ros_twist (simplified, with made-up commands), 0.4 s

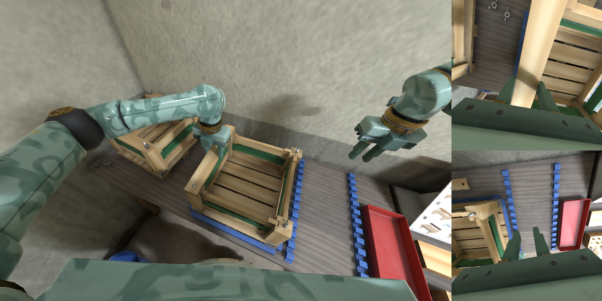R 411 -376 1082, 0 0 -100, -22 -97 0, 26. L 461 65 1009, 0 -1 -100, -34 -94 0, 43. Base. Camera 122 4 1433, 64 3 -77, 5 -100 0

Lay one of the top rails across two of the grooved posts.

right_twist: {linear: {x: 0.000, y: 0.000, z: 0.000}, angular: {x: 0.00, y: 0.00, z: 0.00}}
right_gripper: {position: 0.026}
left_twist: {linear: {x: 0.001, y: 0.000, z: -0.021}, angular: {x: 0.00, y: 0.00, z: 0.00}}
left_gripper: {position: 0.033}
cmd_vel: {linear: {x: 0.000, y: 0.000}, angular: {z: 0.000}}
